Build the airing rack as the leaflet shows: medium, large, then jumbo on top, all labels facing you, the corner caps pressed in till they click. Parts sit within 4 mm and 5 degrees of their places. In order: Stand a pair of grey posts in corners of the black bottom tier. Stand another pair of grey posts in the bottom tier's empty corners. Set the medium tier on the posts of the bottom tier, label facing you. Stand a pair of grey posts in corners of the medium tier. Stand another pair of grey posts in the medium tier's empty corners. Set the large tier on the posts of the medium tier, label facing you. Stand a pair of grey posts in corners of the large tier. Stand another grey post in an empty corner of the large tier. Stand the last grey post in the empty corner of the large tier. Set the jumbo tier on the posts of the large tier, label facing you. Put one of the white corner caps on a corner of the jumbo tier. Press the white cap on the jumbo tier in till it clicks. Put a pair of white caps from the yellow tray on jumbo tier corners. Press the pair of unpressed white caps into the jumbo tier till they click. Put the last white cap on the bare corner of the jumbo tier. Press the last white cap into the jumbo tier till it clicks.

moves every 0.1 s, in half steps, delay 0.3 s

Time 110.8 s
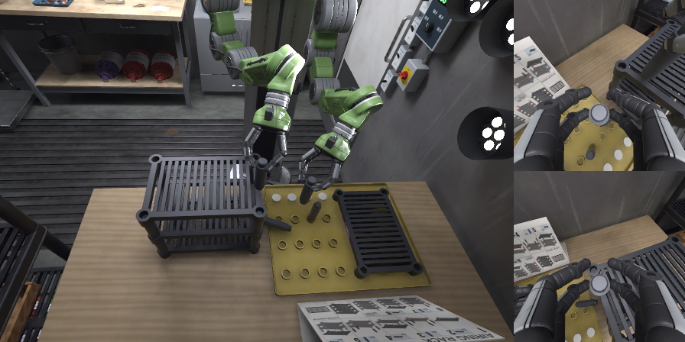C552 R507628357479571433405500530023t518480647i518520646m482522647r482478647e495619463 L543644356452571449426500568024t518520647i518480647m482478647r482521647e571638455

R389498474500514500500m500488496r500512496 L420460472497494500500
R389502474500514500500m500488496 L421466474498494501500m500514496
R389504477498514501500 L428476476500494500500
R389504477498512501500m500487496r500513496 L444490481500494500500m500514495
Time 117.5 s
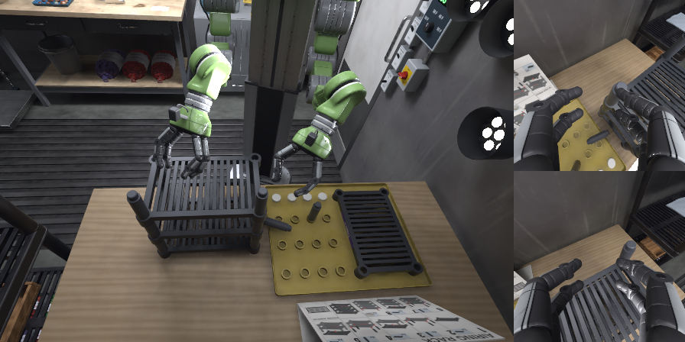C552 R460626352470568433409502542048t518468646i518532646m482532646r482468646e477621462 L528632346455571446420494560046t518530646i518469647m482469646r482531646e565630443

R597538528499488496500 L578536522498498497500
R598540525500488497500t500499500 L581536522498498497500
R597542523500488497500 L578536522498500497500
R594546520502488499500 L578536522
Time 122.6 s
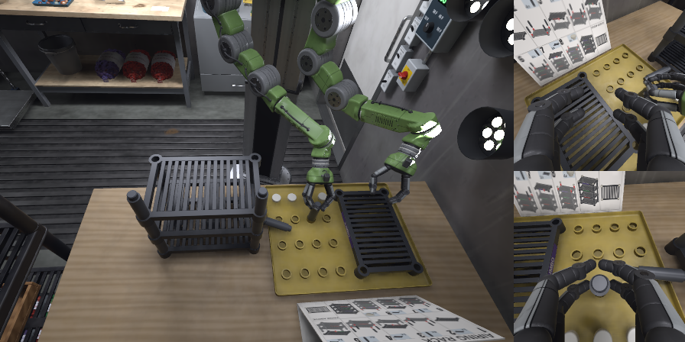C552 R569705371501571430400500499000t518490642i518504641m482521646r482479646e516640470 L615676367460571443418500557044t518530647i518470647m482470647r482530647e591645461

R498456501498508501500m500496500 L461498501500514500500
R495440504498514501500m500496499r500504499 L444498501499520498500
R486428505500518500500m500495499r500505499 L427500502499528498500
R472426509500516500500 L415500503500532500500e486504491
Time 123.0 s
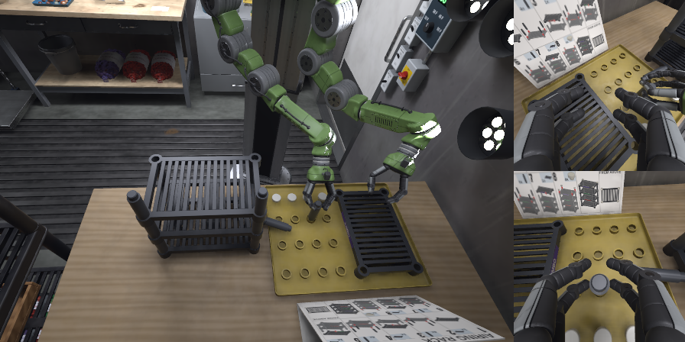C552 R568701371500571429400500500022t518481647i518519647m482523648r482477648e516640470 L612676367457571444421500561044t518530647i518470647m482470647r482530647e590645460

R457412509500514500500m500495498r500505498 L407502501500532503500e486508488
R444408511500512500500m500494498r500506498 L405508503498532504500
R438402513500510500500 L406516504498532504500
R436404515m500493498r500506498 L409524505498532501500
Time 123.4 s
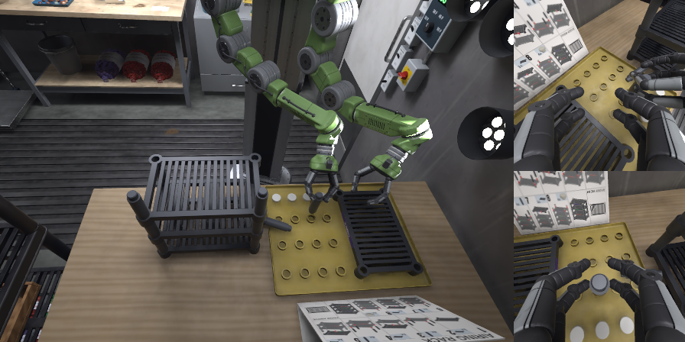C552 R564686372492571430401500511024t518480646i518520647m482522648r482478648e516637471 L596676367447571454434501576044t518530647i518470647m482470647r482530647e587645459

R435402513500506503500r500507498 L411528501498532501500
R435404513500506503500 L413532499500532500500
R432406512500506500500m500492497 L414532501500530500500
R428408513500506500500r500508498 L412536502500530500500
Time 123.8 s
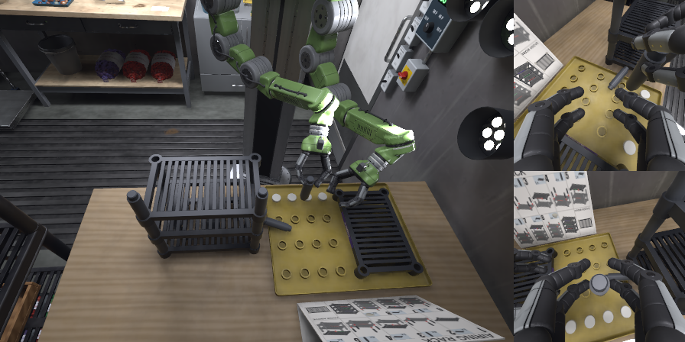C552 R552666375489571430401501516024t518480646i518520647m482522647r482478647e509635475 L576680367437570467454501589044t518530647i518470647m482470647r482530647e583647458

R421414514501508502500m500492497 L414536501500530500500
R416418514501508502500 L414536501500530500500
R409428515501510502500m500491497r500509497 L414538501500530500500
R403436514500512503500 L416540500499528498500
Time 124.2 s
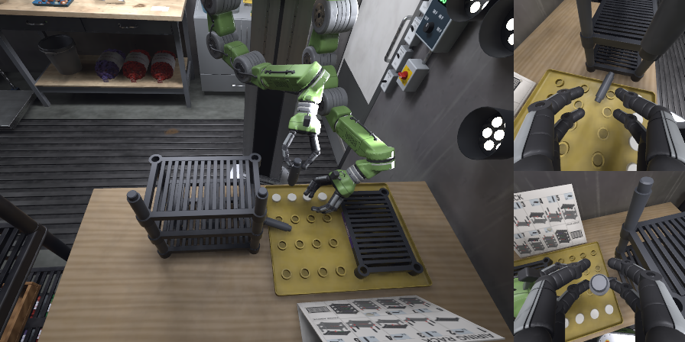C552 R537647377486571430402501520024t518480646i518520647m482522647r482478647e503631478 L557688367431570483476500597044t518530647i518470647m482470647r482530647e580648453

R399446515498512501500r500510497 L416540500499528498500
R393454514500512500500e468500501 L417540502500528500500e485494476
R389464514501514502500m500490497r500510497 L424538501500526500500
R386470514501514502500 L437536502499524498500
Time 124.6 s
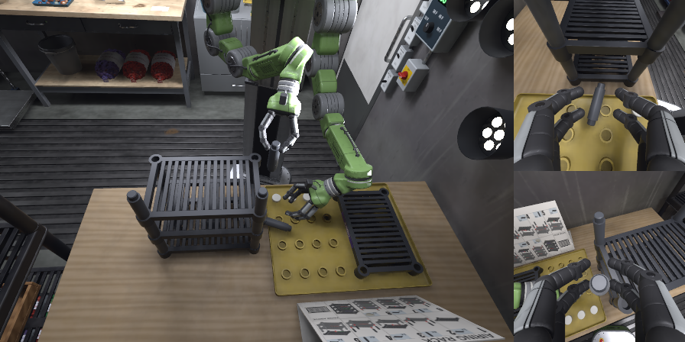C552 R518632379481570432404501527024t518480646i518520647m482522647r482478647e496627479 L539697367429570499498500600044t518530647i518470647m482470647r482530647e575647445

R386480514501516502500r500511497 L454524502499518498500
R385488515501516502500m500489497 L471518504499510498500
R385496515498516501500 L487508502
R386500514498516501500r500512497 L495504504498502501500
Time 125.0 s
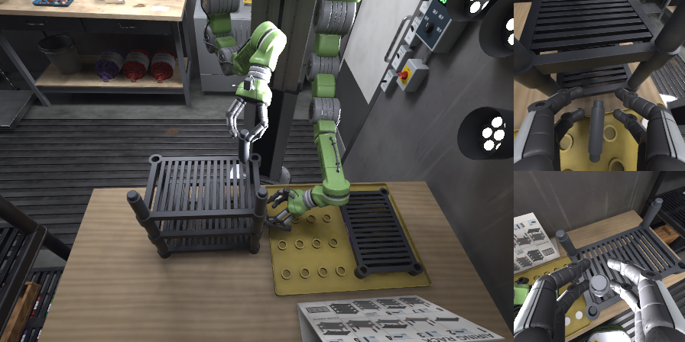C552 R494625382475571434407501536024t518480646i518520647m482522647r482478647e489627481 L524706367430571512517500599044t518530647i518470647m482470647r482530647e570646436

R386504514501516502500m500488497
R386504514501516502500 L500500503
R388508513500516500500r500512496
R388510513500516500500m500487496
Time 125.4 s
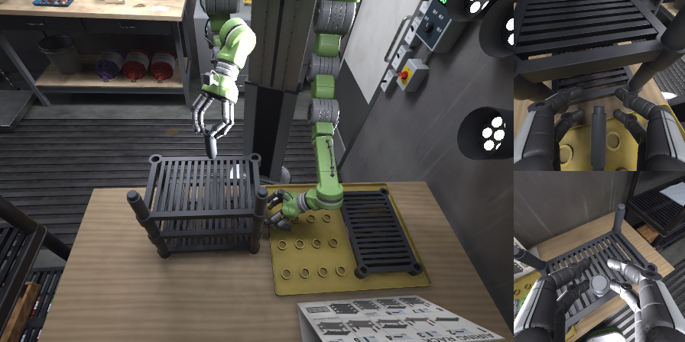C552 R470624384468570437411501546024t518480646i518520647m482522647r482479647e481629483 L521708367431571514521500598044t518530647i518470647m482470647r482530647e568645433

R388510513501516502500
R393510514500516503500r500513496
R412514512498514501500m500486496
R434514509500510500500
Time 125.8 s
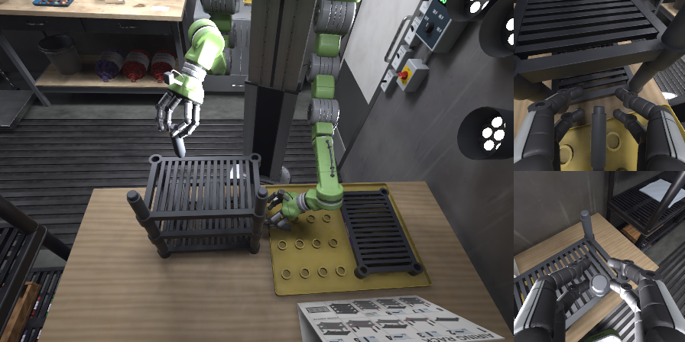C552 R445627386461571441417501556024t518480646i518520647m482522647r482479647e474630484 L521708367431571514521500598044t518530647i518470647m482470647r482530647e568645433

R460512507500506500500
R482508506m500485495r500513495
R495506504r500514495
hold
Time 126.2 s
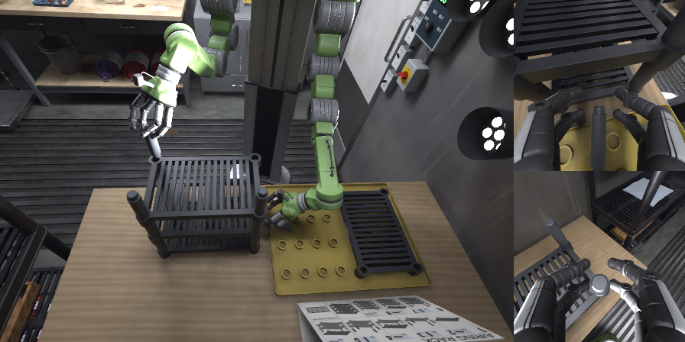C552 R428630388456571445422500562024t518480646i518520647m482522647r482479647e469631483 L521708367431571514521500598044t518530647i518470647m482470647r482530647e568645433

hold
Rm500484495
R500498503
Re496526481
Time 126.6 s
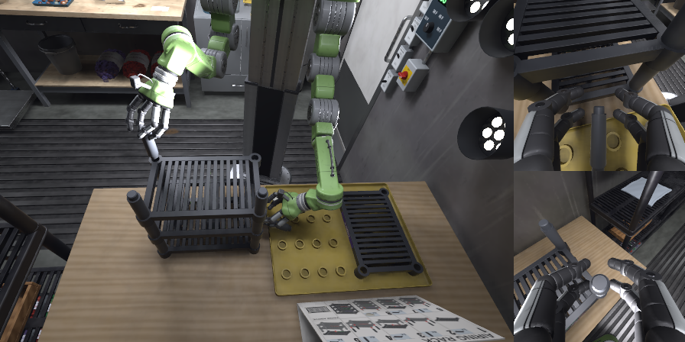C552 R426631388456571445422500563024t518480646i518520647m482522647r482479647e468632483 L521708367431571514521500598044t518530647i518470647m482470647r482530647e568645433

Rr500515495
Rm500483494
hold
hold
hold
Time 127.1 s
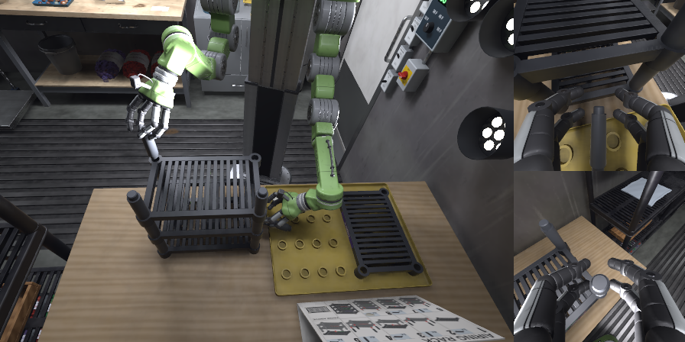C552 R426631388456571445422501563024t518480646i518520647m482522647r482479647e468634482 L521708367431571514521500598044t518530647i518470647m482470647r482530647e568645433

R502498503m500482494 L501500502
R504500505r500516495
L501498502
Rm500482493
Rr500516494
Rm500482493r500517494
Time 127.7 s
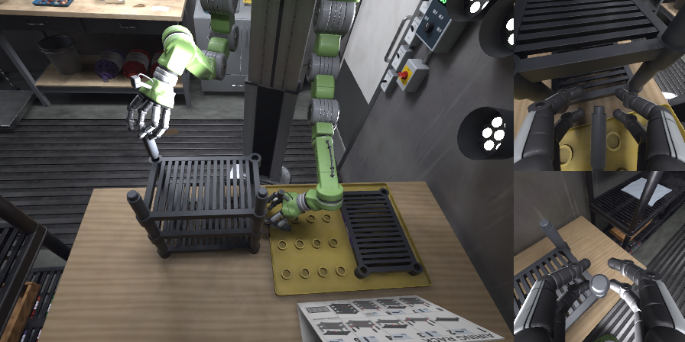C552 R427631388456571445422500563024t518480646i518520647m482521647r482479647e468634482 L521708367431571514521500598044t518530647i518470647m482470647r482530647e568645433

R500502503m500482493
R500510500
R499516498
R500520500m500481493r500518494
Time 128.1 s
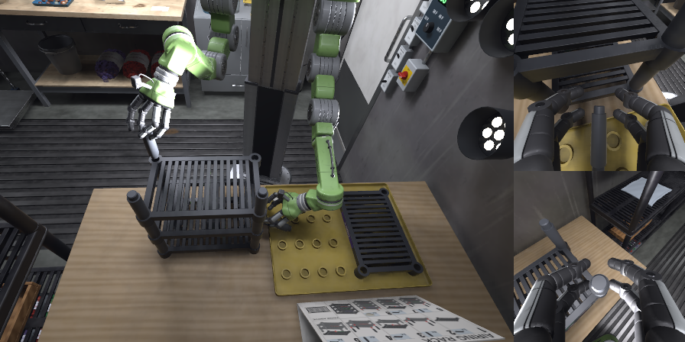C552 R427631388456571445422500563024t518480646i518520647m482521647r482478647e468634482 L521708367431571514521500598044t518530647i518470647m482470647r482530647e568645433

R500520503t500498500i500502500m500484494r500516494
R501520504
R501514504
hold
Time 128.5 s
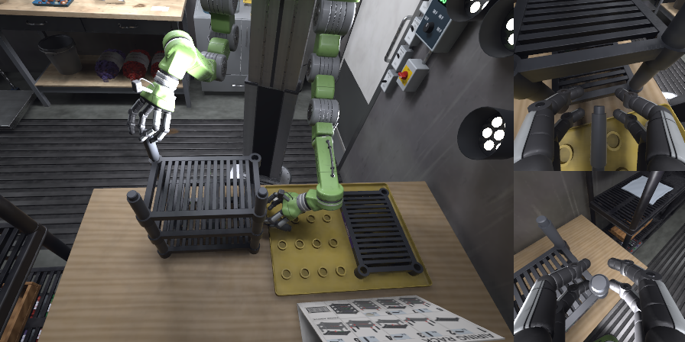C552 R427634388456571445422500563024t518480646i518520647m482521647r482478647e468636483 L521708367431571514521500598044t518530647i518470647m482470647r482530647e568645433

Rm500484494r500515494
Rm500485494
hold
Rt500495500i500505500m500491495r500510495
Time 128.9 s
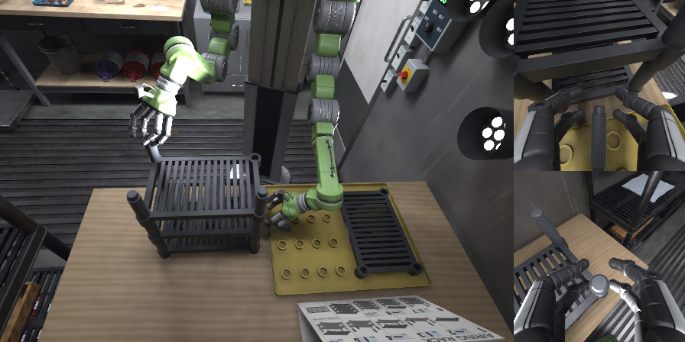C552 R427638388456571445422500563028t518478646i518522647m482521647r482478647e469637484 L521708367431571514521500598044t518530647i518470647m482470647r482530647e568645433

Rt500489500i500511500m500498496r500503496
Rt500484500i500516500m500506498r500494498
Rm500509499r500491499
Rm500511500r500488500
Rm500512502r500488502
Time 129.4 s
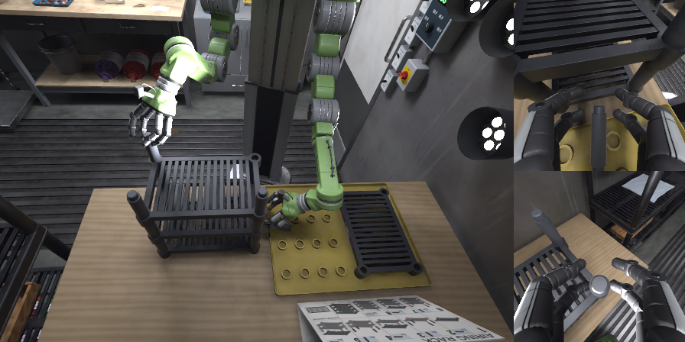C552 R427638388456571445422500563042t518471647i518528647m482522644r482478644e469637484 L521708367431571514521500598044t518530647i518470647m482470647r482530647e568645433

Rm500509502r500491502
Rm500506502r500494502
hold
hold
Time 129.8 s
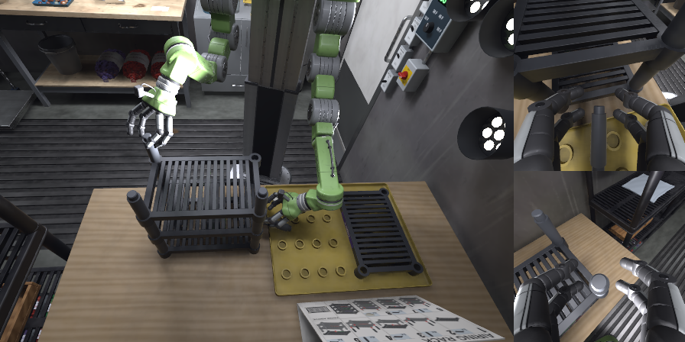C552 R427638388456571445422500563061t518462646i518538647m482535645r482465645e469637484 L521708367431571514521500598044t518530647i518470647m482470647r482530647e568645433

hold
L502514503
L502532503502498499500
L501548504
L500554503t500497500i500503500m500503500r500497500
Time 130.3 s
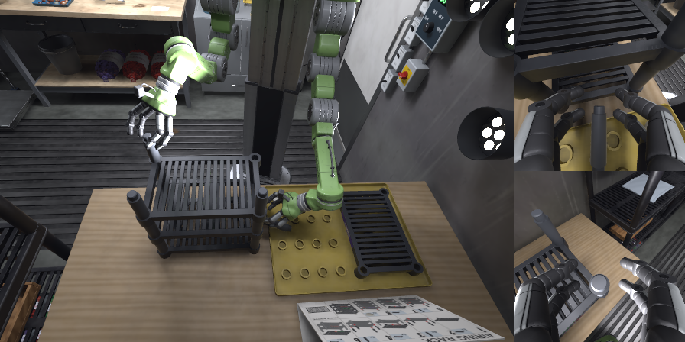C552 R427638388456571445422500563061t518461646i518538647m482539646r482461646e469637484 L521708367431571514521500598044t518530647i518470647m482470647r482530647e568645433

L501542502t500491500i500509500m500509500r500492500
L501524502t500498500i500503500m500503500r500498500
Lt500495498i500508498m500508498r500492498
L501502504t500496500i500504500m500504500r500497500
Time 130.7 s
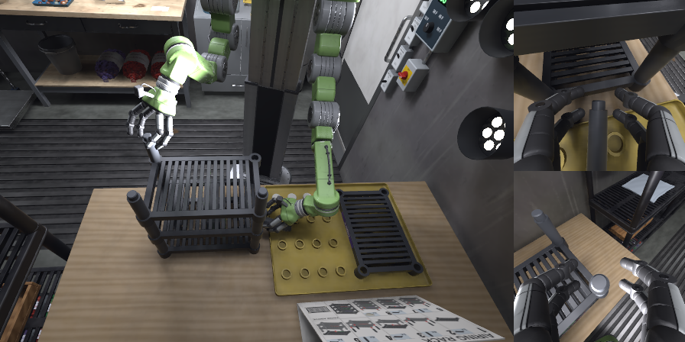C552 R427638388456571445422500563061t518461646i518538647m482539646r482461646e469637484 L521719367431571515520499598042t518528647i518471647m482471647r482529647e568645430

Re499512488 Li500505500m500505500r500496500e500496497
L500498503t500497501i500503501m500499501r500502501
Lt500500499i500503499m500503499r500497499
Lt500497498i500506497m500508497r500492497
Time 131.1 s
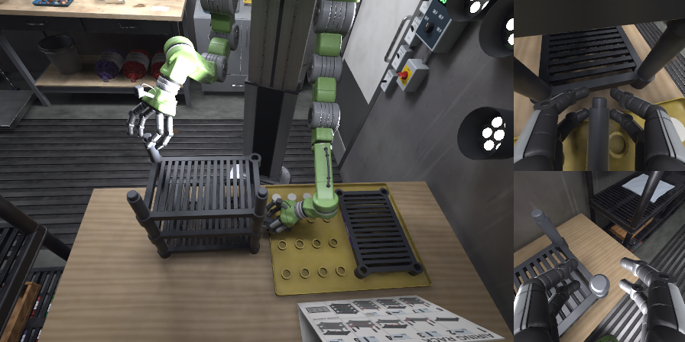C552 R427638388456571445422500563061t518461646i518538647m482539646r482461646e469637484 L521721367431571514520499598027t518522646i518478646m482477646r482523646e568645429

hold
Lt500496499i500506499m500509498r500491498
hold
L500496503i500502500m500508498
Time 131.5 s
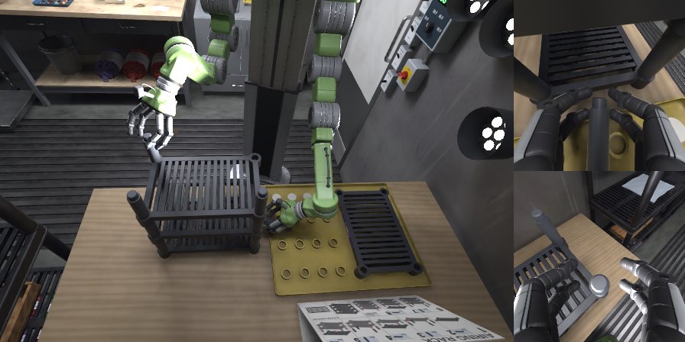C552 R427638388456571445422500563061t518461646i518538647m482539646r482461646e468639483 L521721367431571514520499598020t518519645i518483645m482479646r482522646e568645429

L502486503i500499500m500507498r500493498
L506472501t500501500
L512464499t500501501m500506499r500494499
L517460500i500499501
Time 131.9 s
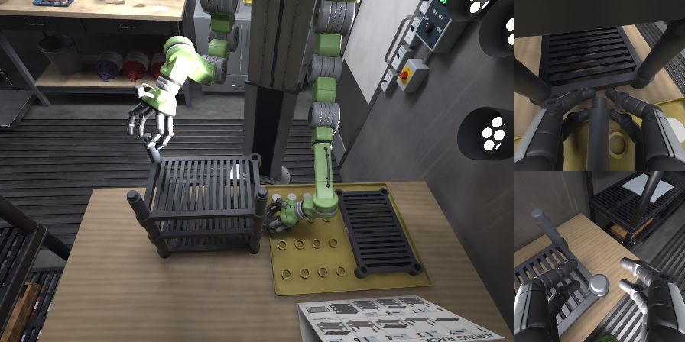C552 R427638388456571445422500563061t518461646i518538647m482539646r482461646e468639483 L521721367431571514520499598013t518516645i518487644m482479646r482522646e568645429

L522460499t500501501i500499501
L526462498m500506498
L530468498t500502501i500496502m500502500r500497500
L534472495i500496501m500503500r500496500
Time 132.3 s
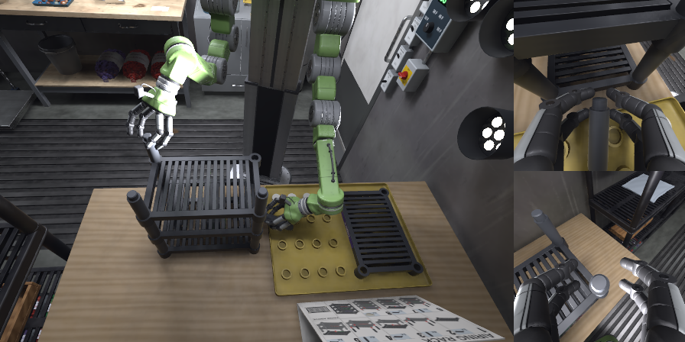C552 R427638388456571445422500563061t518461646i518538647m482539646r482461646e468639483 L524713366431571514520500598015t518517646i518485645m482479647r482522646e569645431

L537476493r500495500
L538478494m500504499r500494499
L539482496m500505499
L541486495m500506498r500494499
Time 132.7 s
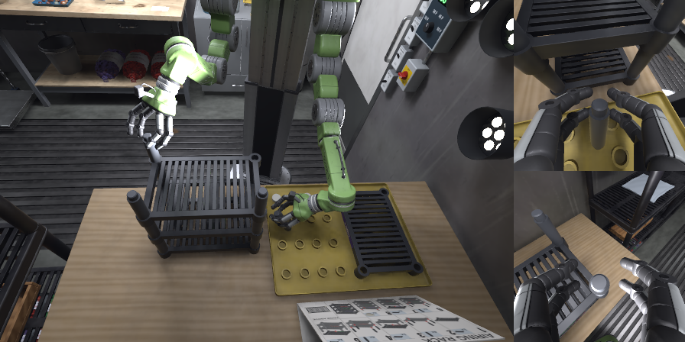C552 R427638388456571445422500563061t518461646i518538647m482539646r482461646e468639483 L531707365431571514519500598020t518519646i518482646m482478647r482522647e571643431

R500498503 L535490494
L529494496m500507498r500493498
L516496498m500507498
Lm500508498r500492497
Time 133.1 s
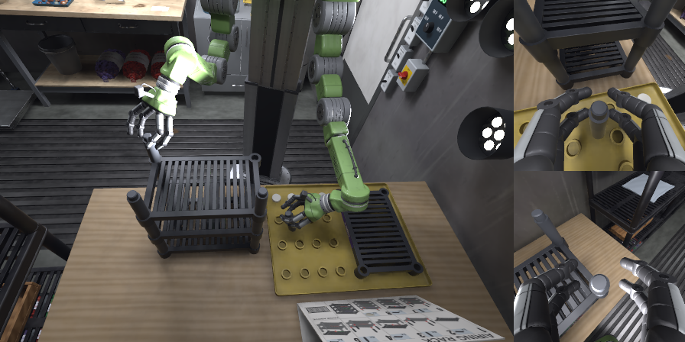C552 R427638388456571445422500563061t518461646i518538647m482539646r482461646e468639483 L540704363431571514520500598022t518519647i518481646m482478647r482522648e575641430

hold
Lr500491497
Lm500509497
Lm500510497
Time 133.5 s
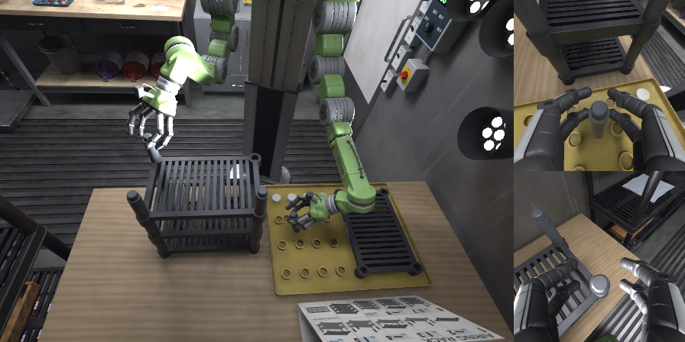C552 R427637388456571445422500563061t518461646i518538647m482539646r482461646e468639483 L543704362431571514520499598022t518519647i518481646m482478647r482521647e577639428

Lr500490497
L500498503498500501500m500511497
hold
Lr500489497
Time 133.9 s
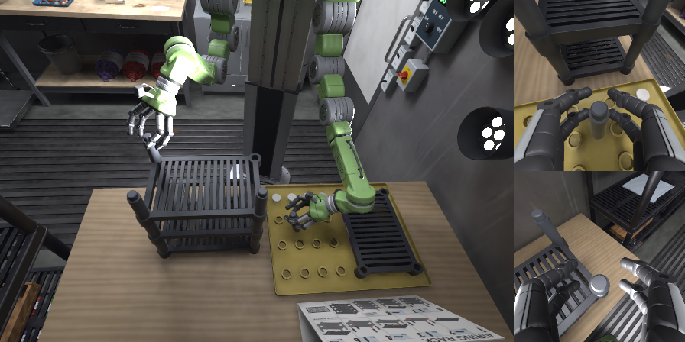C552 R427637388456571445422500563061t518461646i518538647m482539646r482461646e468639483 L542704363431571514520499598022t518519647i518481646m482478647r482521647e577639428

Lt500501500i500499500r500490497
hold
Lm500511496
Lr500489496
Lm500512496
hold
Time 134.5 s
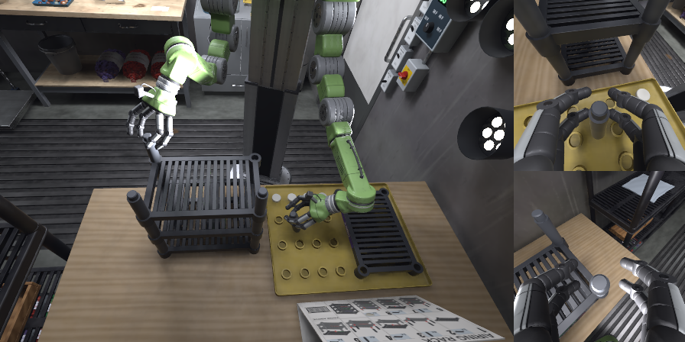C552 R427637388456571445422500563061t518461646i518538647m482539646r482461646e468639483 L542704363430570514520500598023t518520647i518480646m482479647r482521647e577639428

hold
L500484503r500488496
L501468504m500512496
L497448510500498500500
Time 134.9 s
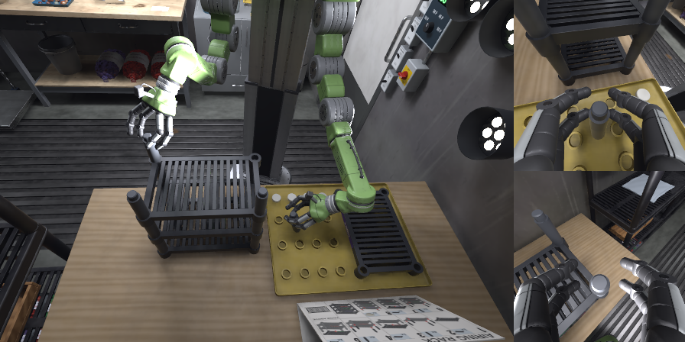C552 R427637388456571445422500563061t518461646i518538647m482539646r482461646e468639483 L542704363430570514520500598023t518520647i518480646m482479647r482521647e577639428

L492432516501496502500
L488412524502492506500m500513496
L482398530502490509500r500487496
L480392534502488509500
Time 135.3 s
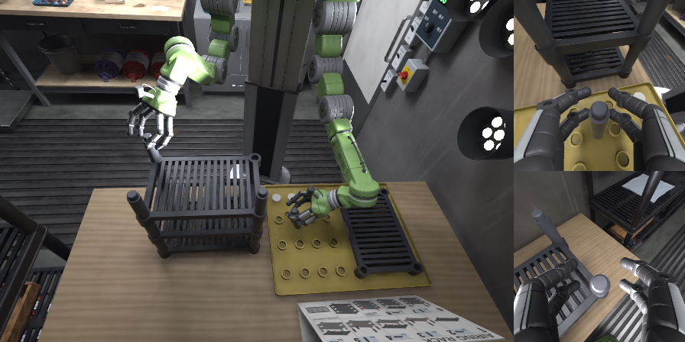C552 R427638387456571445422500563061t518461646i518538647m482539646r482461646e468639483 L542696363430571513519500598023t518520647i518480646m482479647r482521647e577638430

L480392534502488509500
L479392535503490510500
L476394535503490510500
L473396537503490510500m500514496r500486496
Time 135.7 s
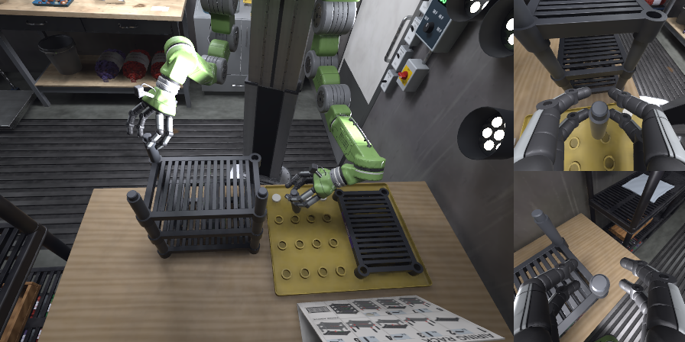C552 R427637388456571445422500563061t518461646i518538647m482539646r482461646e468639483 L539674369426567507510501600023t518520647i518480646m482479647r482521647e576635440

L467398539501492512500
L458402544501494514500
L447412546501496514500
L432426550501500514500m500514495
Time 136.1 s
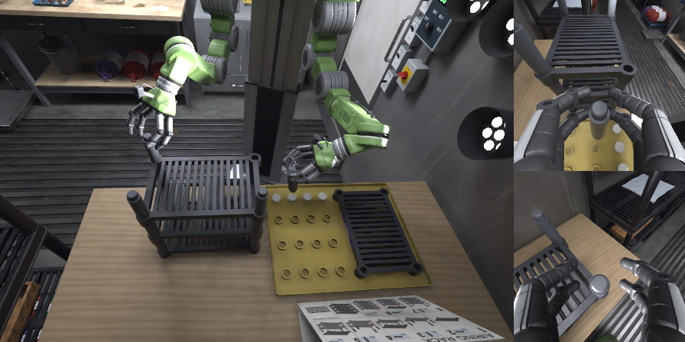C552 R427638388456571445422500563061t518461646i518538647m482539646r482461646e468639483 L533652376422562501502500600023t518520647i518480646m482479647r482521647e574629450

L422440552502504516500r500485495
L424458548503506515500
L432474542502506513500m500515495
L452492530501504512500
